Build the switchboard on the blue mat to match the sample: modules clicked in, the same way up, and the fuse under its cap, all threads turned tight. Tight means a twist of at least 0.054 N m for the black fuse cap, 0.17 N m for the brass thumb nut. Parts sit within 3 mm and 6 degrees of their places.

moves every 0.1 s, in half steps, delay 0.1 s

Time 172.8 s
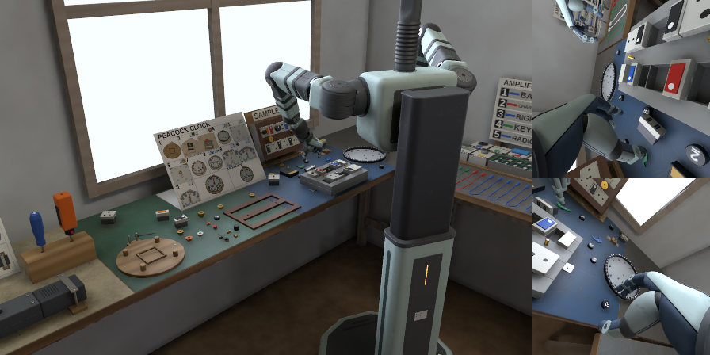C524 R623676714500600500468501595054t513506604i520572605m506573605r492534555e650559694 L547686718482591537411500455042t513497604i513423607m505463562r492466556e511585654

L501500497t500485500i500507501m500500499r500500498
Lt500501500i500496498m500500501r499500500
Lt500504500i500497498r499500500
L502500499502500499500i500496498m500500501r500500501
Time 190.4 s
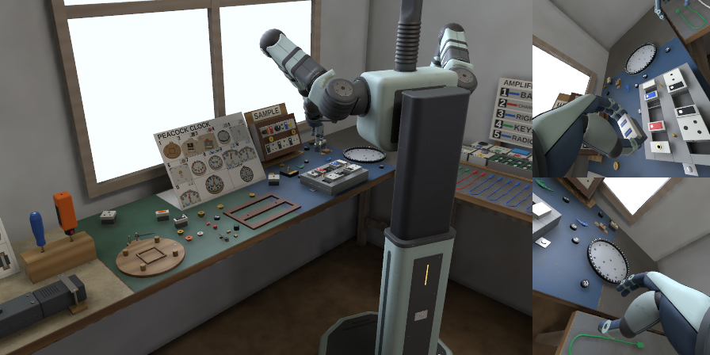C524 R642676720500600500469500595054t513506604i520572605m506573605r492534555e670560693 L553659692499600498490498401040t513487604i520435605m505434605r492463547e514555645

L548538542501424502500t501481497m500509498e617550596
L547558543503420501500t501479496i500510499m500510498e623582590
L546582546503414501500t502475494i499512498m500512497
L542582539501424502500t502473493i499513497m500513496
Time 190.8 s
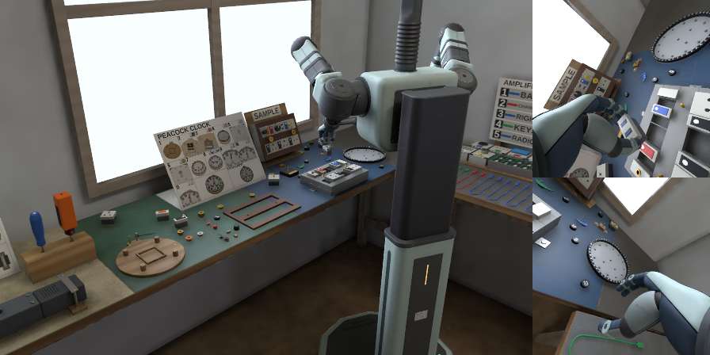C524 R643676720500600500469500595054t513506604i520572605m506573605r492534555e670560693 L565674704499600499552499415039t513487605i520435606m506434605r492463547e541570664

L530562526501444502500t502474493
L512536511501466502500
L501514502
hold
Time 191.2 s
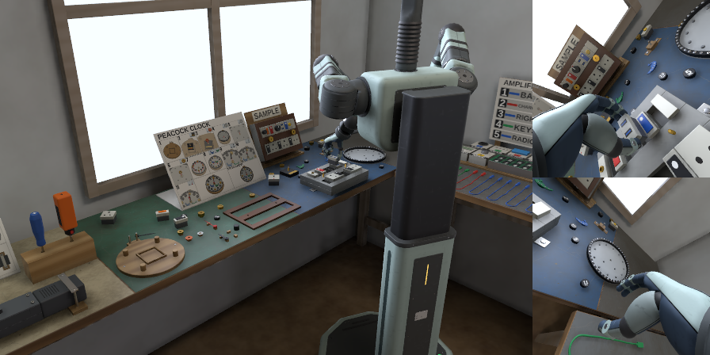C524 R643676720500600500469500595054t513506604i520572605m506573605r492534555e670560693 L568680706499600499569500427039t513487605i520435605m506435605r492463547e553582668

hold
hold
Lt502476494i499512498m499512497
hold
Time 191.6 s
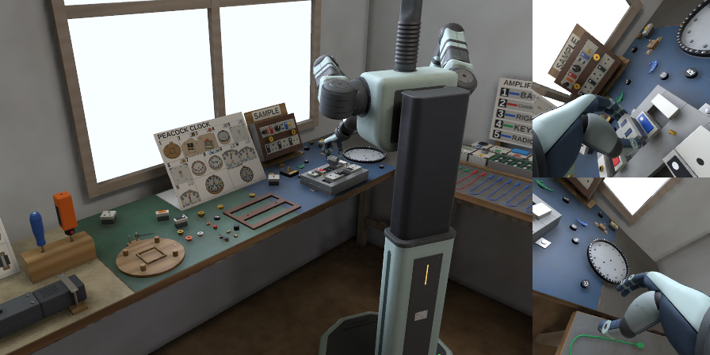C524 R643676720500600500469500595054t513506604i520572605m506573605r492534555e670560693 L568680706499600499569500427039t513487605i520435605m506435605r492463547e554582668

L495498496t502477494i499511498m499511497
hold
hold
hold
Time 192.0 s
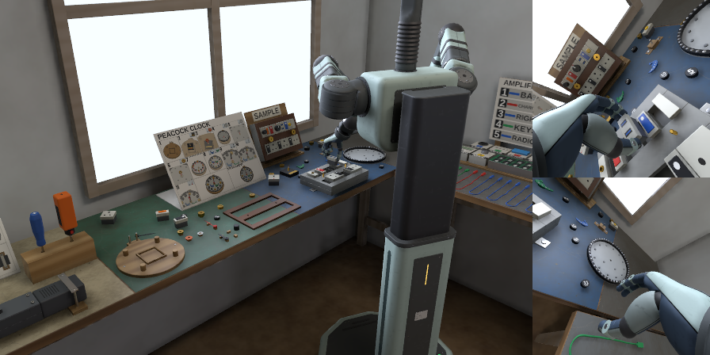C524 R643676720500600500469500595054t513506604i520572605m506573605r492534555e670560693 L568680706499600499569500427039t513487604i520435605m505435605r492463547e553582668

hold
L498498497502500499500
L495500496502502499500
L493506497502504499500
L493514497
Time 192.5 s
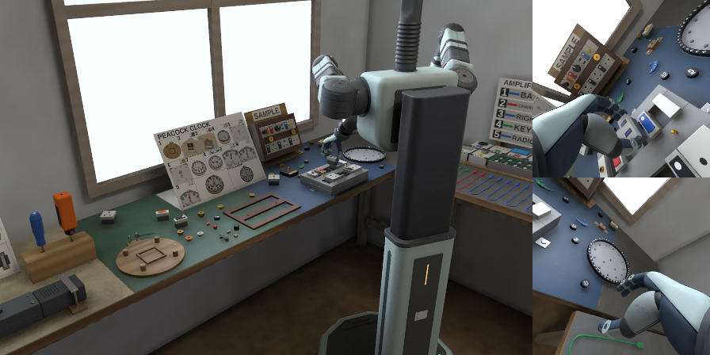C524 R643676720500600500469500595054t513506604i520572605m506573605r492534555e670560693 L567681706499600500568500426039t513487604i520435605m505435605r492463547e552582668

L495518496
L499516498503500501500
hold
hold
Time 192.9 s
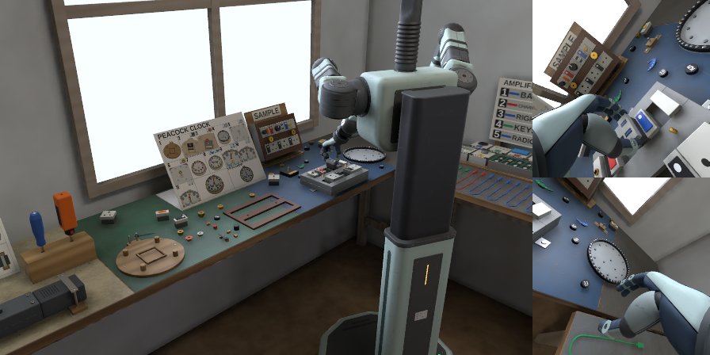C524 R643676720500600500469500595054t513506604i520572605m506573605r492534555e670560693 L567684706499600501567501426039t513487604i520435605m505435605r492463547e553584668

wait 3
L498500497
hold
L499500496499502498500
L499498496
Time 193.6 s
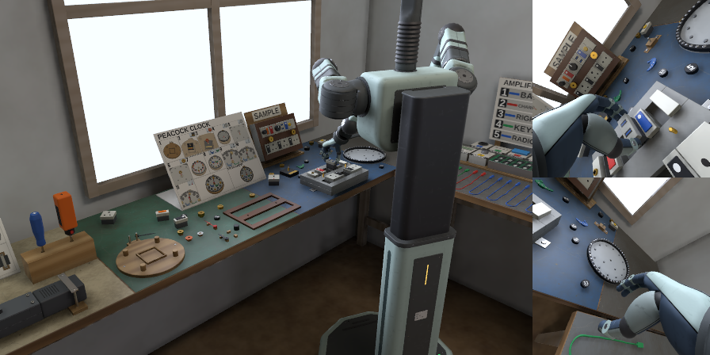C524 R643676720500600500469500595054t513506604i520572605m506573605r492534555e670560693 L567684706499600501567501426039t513487604i520435605m505435605r492463547e552584668

L498498497500500500500
Lt501477495
hold
hold
L499500498
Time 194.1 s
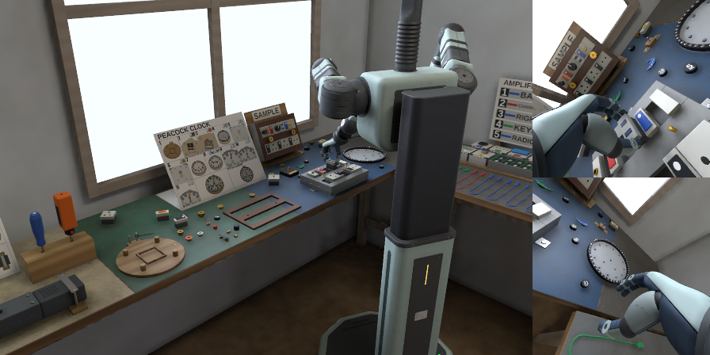C524 R643676720500600500469500595054t513506604i520572605m506573605r492534555e670560693 L566684706499600500567501426039t513487604i520435605m505435605r492463547e552584668

L499504498
L499506498
L499506498
L499504496
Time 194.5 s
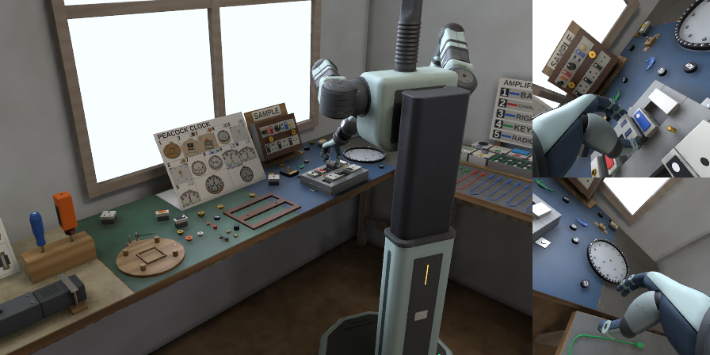C524 R643676720500600500469500595054t513506604i520572605m506573605r492534555e670560693 L566686706499600500567501426039t513487604i520435605m505435605r492463547e552585668

hold
Lt501476494i499512498
L499498498
L499500498
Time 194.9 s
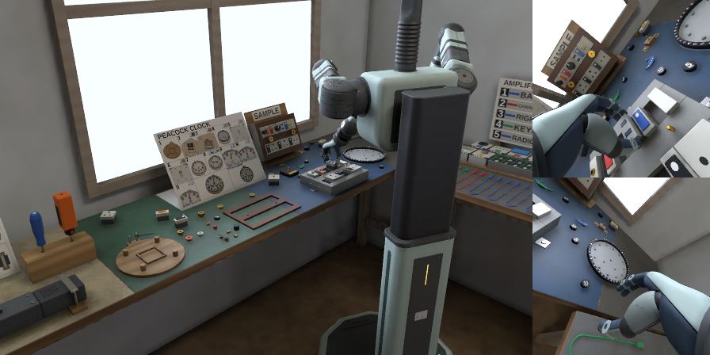C524 R643676720500600500469500595054t513506604i520572605m506573605r492534555e670560693 L566686706499600500567501426039t513487604i520435605m505435605r492463547e553586668

L499504498t501475494m500512497
L499508498
L499514498
L499522498
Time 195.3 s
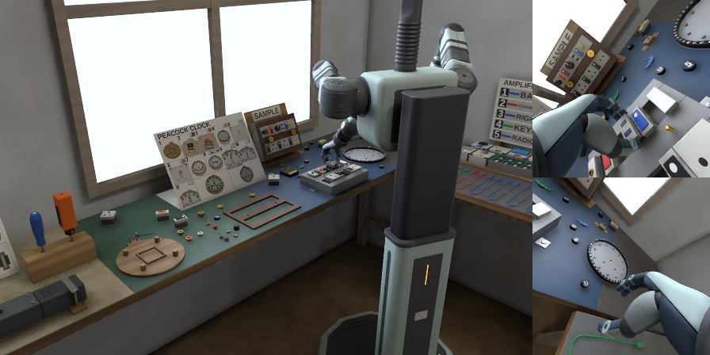C524 R643676720500600500469500595054t513506604i520572605m506573605r492534555e670560693 L567688706499600500567501426039t512487604i520435605m505435605r492463547e553587668

L498526497
L499522498
L499522498500500500500e498526504
L499522498t502473493i499512498e497526502
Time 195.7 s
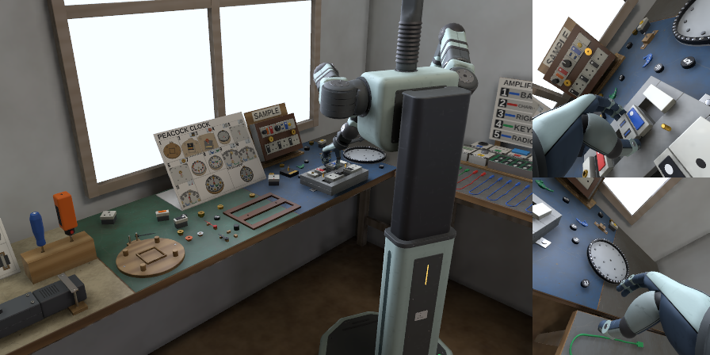C524 R643676720499600500469500595054t513506604i520572605m506573605r492534555e670560693 L567690707499600501567501426039t512487604i520435605m505435605r492463547e553590668

Lt503473493i499513498m500512497e494520502
Lt503472493m500513497
hold
hold
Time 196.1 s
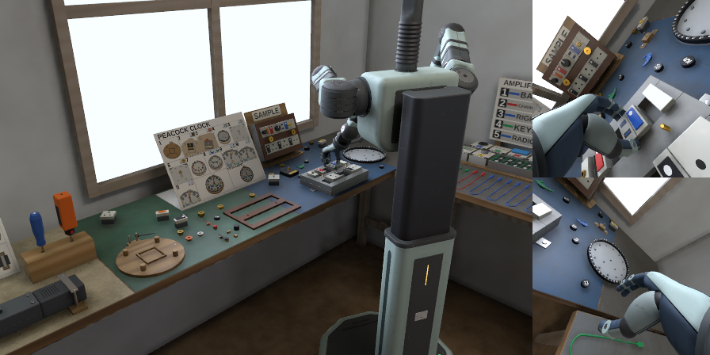C524 R643676720500600500469500595054t513506604i520572605m506573605r492534555e670560693 L566690707499600501567501426039t512487604i519436605m505435605r492463547e552591668

L499512496t502478496i499510499m500509498
L499508496t501493499i500503499m500503499
L499504496t500501500i500499500m499500500
L499500496m500499500
Lt500501500i500499500
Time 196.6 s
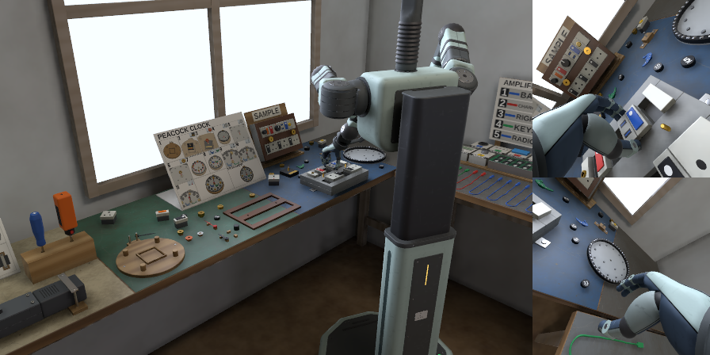C524 R643676720500600500469500595054t513506604i520572605m506573605r492534555e670560693 L566690707499600500567501426042t512489604i520435605m505434605r492463547e552590668

L499496496i500499500m500499500
L499486496t500502500i500497500m500497500
L497470495500498500500t500503500i500497500m500497500
L479450488500492500500t500505500i500494500m500494500r500501503
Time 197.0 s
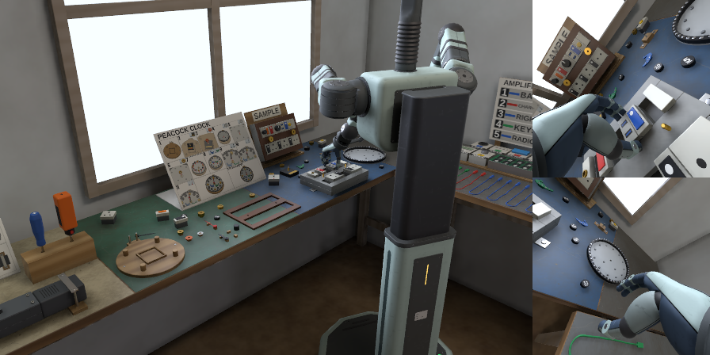C524 R643676720500600500469500595054t513506604i520572605m506573605r492534555e670560693 L566689706499600500567501426046t512491604i520432605m505432605r492463547e551588668

L457438476500484500500t500506500i500493500m500494500r500503505
L428444460500470500500t501504500i500495500r500502506e463442489
L402458446500460500500r500501505e465440485
L386476437500454500500r500500504e457452483
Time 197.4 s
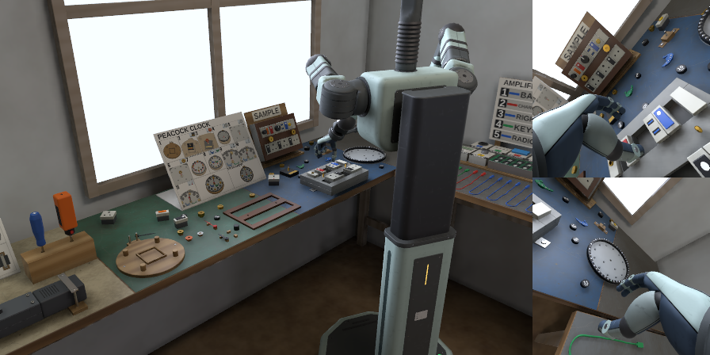C524 R643676720500600500469500595054t513506604i520572605m506573605r492534555e670560693 L555677700499600501578501437058t512496604i520426605m505426605r492466552e544576666

L380490432500452500500
L377498432500450500500
L376500433500450500500t500499500
L379500433500450500500
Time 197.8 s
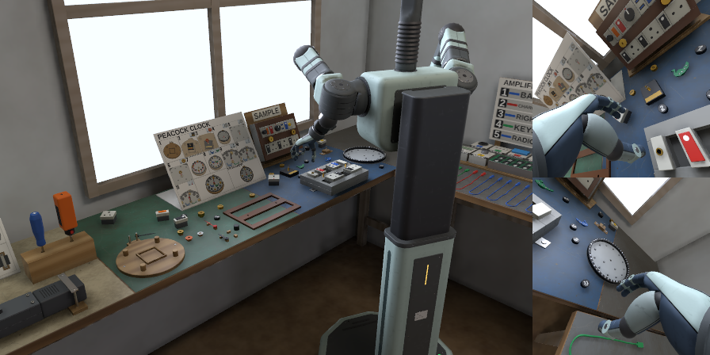C524 R643676720500600500469500595054t513506604i520572605m506573605r492534555e670560693 L530675687500600501595501469058t513497604i520425605m505426605r492466555e529572661

L379498430500450500500
L379498430500452500500
L379500433500452500500e416502446
L379500433498456501500e420506441
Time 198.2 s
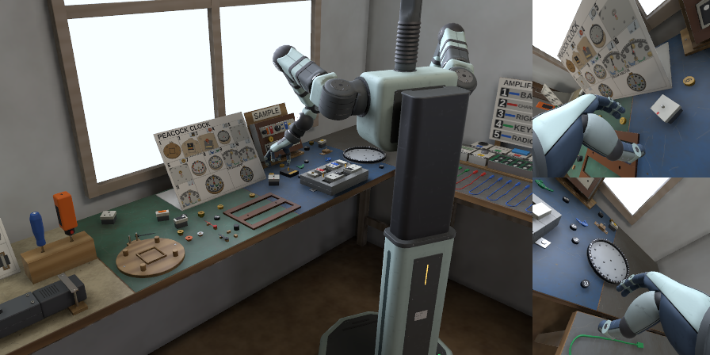C524 R642676720500600500469500595054t513506604i520572605m506573605r492534555e670560693 L504675672500600501600500505058t513496604i520425605m505426605r492466555e511571651

L379498433498464501500e426502435
L379498433500478500500
L380498432500488500500
L380498432
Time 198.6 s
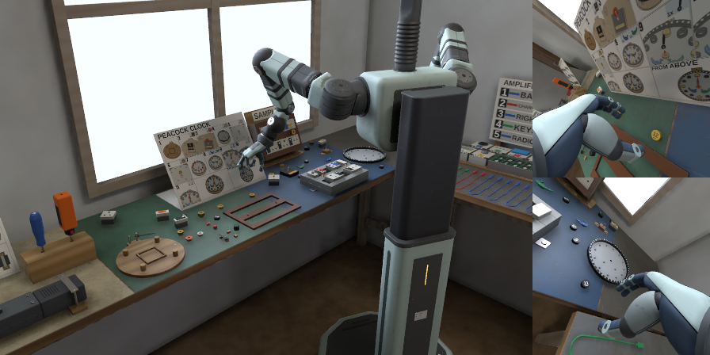C524 R642676720500600500469500595054t513506604i520572605m506573605r492534555e670560693 L478675658500600500596500527058t513496604i520425605m505426605r492466555e496570635

L381498434
L379498433
L379498433
L380498435e471516426
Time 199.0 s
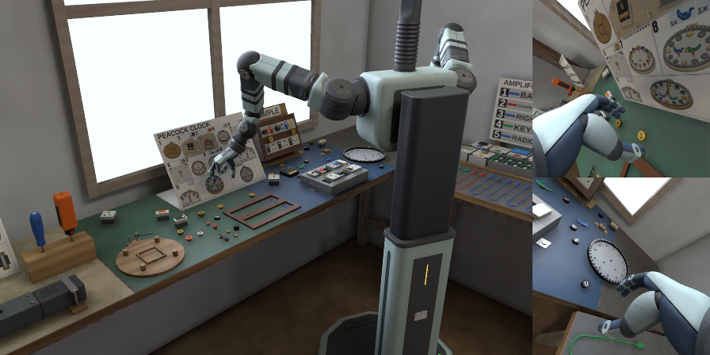C524 R642676720500600500469500595054t513506604i520572605m506573605r492534555e670560693 L452675644500600500596500529058t513496604i520425605m505426605r492466555e487571617

L381498434
L384502434
L388510436
L397530442
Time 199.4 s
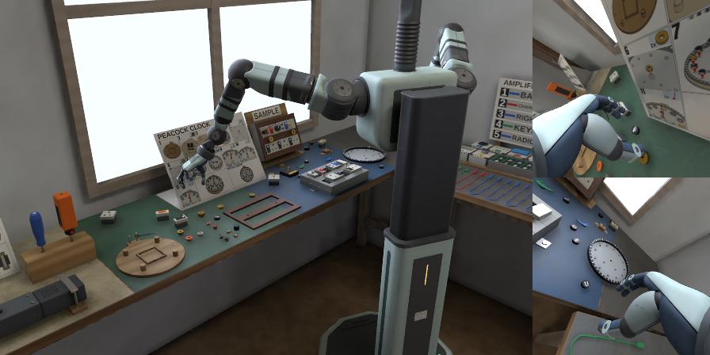C524 R642675720500600500469500595054t513506604i520572605m506573605r492534555e670560693 L427676630501600500596499529058t513496604i520425605m505426605r492466555e483577606

L412546449
L438544463
L464534479
L487518492
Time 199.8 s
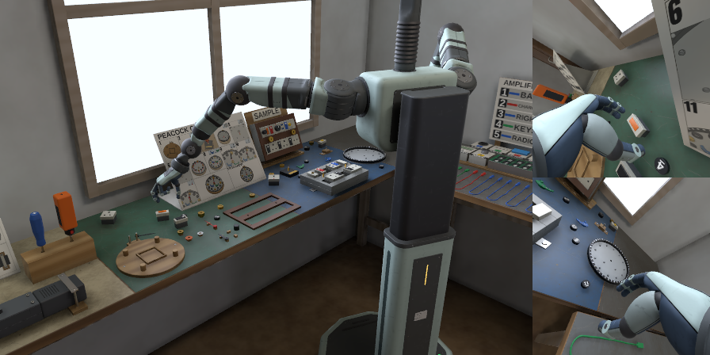C524 R642676720500600500469500595054t513506604i520572605m506573605r492534555e670560693 L409685620501600500596499529058t513496604i520425605m505426605r492466555e481590609

hold
hold
hold
hold
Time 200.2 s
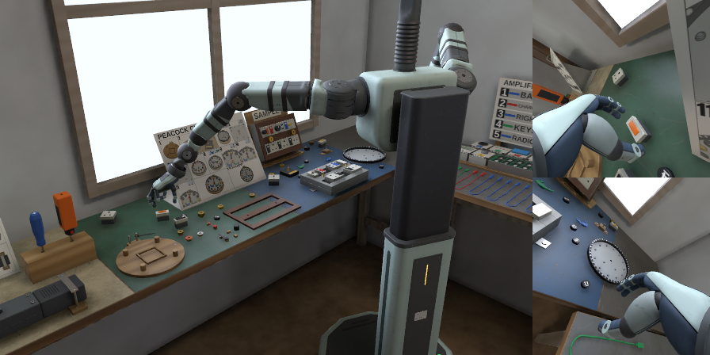C524 R642676720500600500469500595054t513506604i520572605m506573605r492534555e670560693 L408687620500600500596500529058t513496604i520425605m505426605r492466555e481591609

L502498499
L501500497
L497502495
L493508493
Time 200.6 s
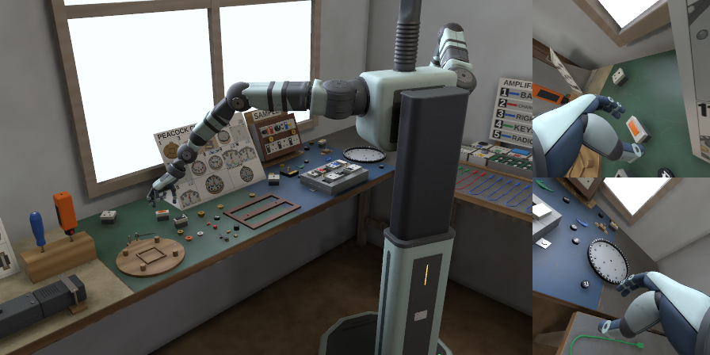C524 R642676720500600500469500595054t513506604i520572605m506573605r492534555e670560693 L408687620500600500596500529058t513496604i520425605m505426605r492466555e482592609

L492514491
L494520492
L498526494
L501524497
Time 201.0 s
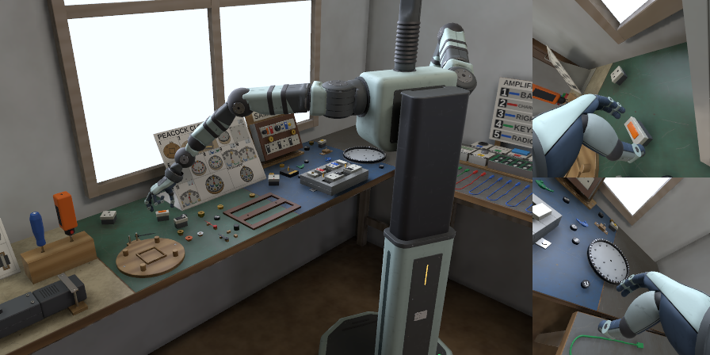C524 R642676720500600500469500595054t513506604i520572605m506573605r492534555e670560693 L406692618500600500596500529058t513496604i520425605m505426605r492466555e482598611

L503518498
L504510499
L504504499
hold
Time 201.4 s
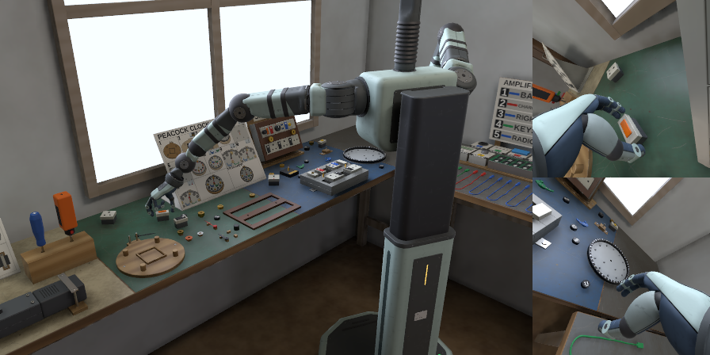C524 R642676720500600500469500595054t513506604i520572605m506573605r492534555e670560693 L406695618500600500596500529058t513496604i520425605m505426605r492466555e483601611

hold
Lt500495500i500504500m500504500
Lt500492500i500508500m500507500
Lt500494500i500511500m500510500
Lt500495500i500505500m500505500
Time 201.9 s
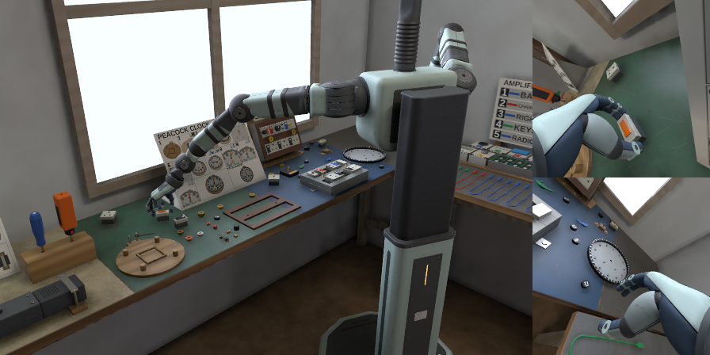C524 R642676720500600500469500595054t513506604i520572605m506573605r492534555e670560693 L406695618500600500596500529045t513490604i520433605m505432605r492466555e483601611

Lt500496500i500505500m500505500
Lt500493500i500502500m500502500
Lt501480497i499509499m500508498r500500498
Lt502468491i499515497m500514496
L502490499t503466489i499517496m500516495r500500498
L502476499t503465488i498520495m499518494r500500498
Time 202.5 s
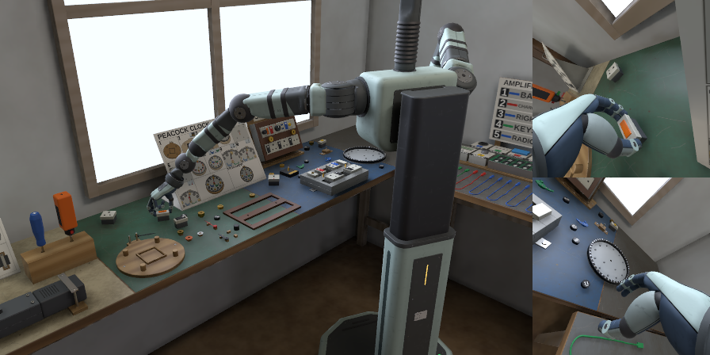C524 R642676720500600500469500595054t513506604i520572605m506573605r492534555e670560693 L406695618500600500596500529039t513487604i520435605m505435605r492466553e483601611

L502450499t503466489m499519494r500500498
L503422498t503468490i498519496m499518495r500500498
L503416498t502473492i499516497m500514496r500500498
L505432497t502478495i500512498m500511497r500500498
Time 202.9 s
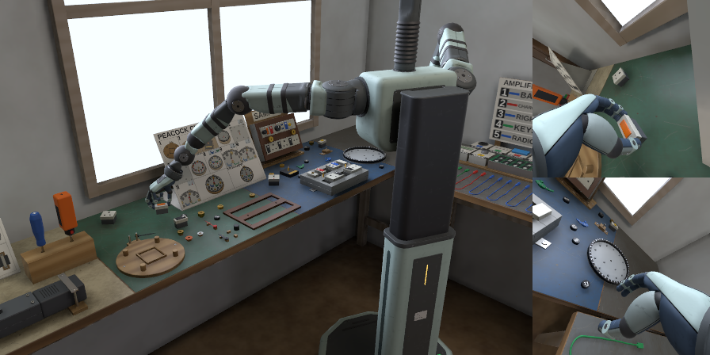C524 R642676720500600500469500595054t513506604i520572605m506573605r492534555e670560693 L406684618500600500596500529039t513487605i519435605m505435605r492466551e481588607

L503458498t501483497i500509499m500509498r500500498
L502480499t501486498i500508499m500507499r500500498
Lt500489498i499506499m500506499r500499498
Lt500488498i499507499
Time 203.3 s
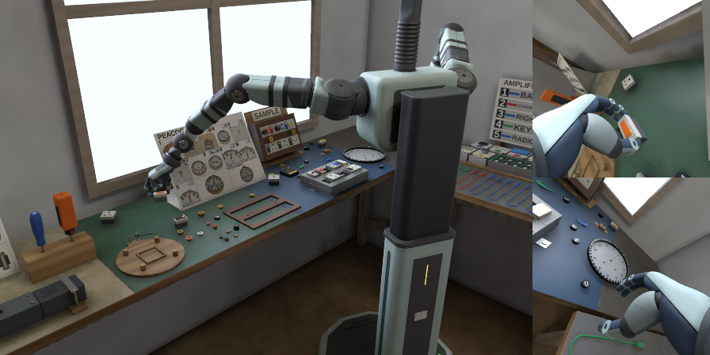C524 R642676720500600500469500595054t513506604i520572605m506573605r492534555e670560693 L406676618500600500596500529040t513488605i520435605m505435605r492466549e481584605

Lt501482497i499509499m500509498
Lt502473494i499514497m500513496r500499499
Lt503467490i499517496m500516494
L504494499t503468491m500515495
